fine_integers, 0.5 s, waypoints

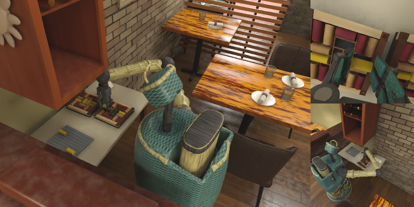R 624 -173 84, 0 0 -100, 100 10 0, 48. Base. Camera -338 755 1202, 40 -66 -64, -83 -55 5
62420,-17311,8384,-21106,-23262,-31,4770,0,0,0

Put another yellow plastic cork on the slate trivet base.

62497,-17603,7962,-21123,-23278,5,3890,1,0,-1
